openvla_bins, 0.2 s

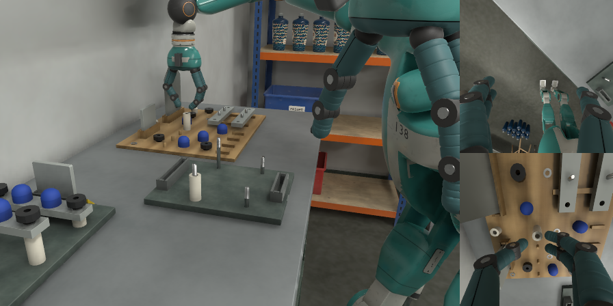R -119 -135 1014, -1 93 36, 97 10 -24, 26, tips 0 -22 145, 12 21 146, -12 21 146. L 119 -3 299, -2 93 36, -42 -34 84, 126, tips 0 75 145, 12 -74 147, -12 -74 147. Base. Camera 1180, 2 -93 -36

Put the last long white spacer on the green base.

128 129 129 128 128 128 54 128 128 128 128 128 128 128 128 128 128 128 128 128 128 128 255 128 128 128 128 128 128 128 128 128 128 128 128
